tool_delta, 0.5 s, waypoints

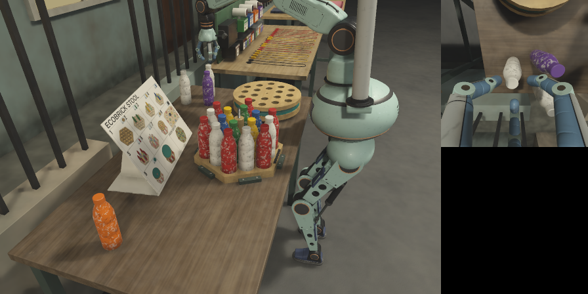R -78 509 1652, 1 100 0, -76 0 -65, 49, tips 0 -33 147, 29 16 147, -28 16 146. Base. Camera 724, -2 54 84, 100 4 0

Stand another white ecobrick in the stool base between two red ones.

R489497500500499500501t500501500i500500500m500500500 B500500500
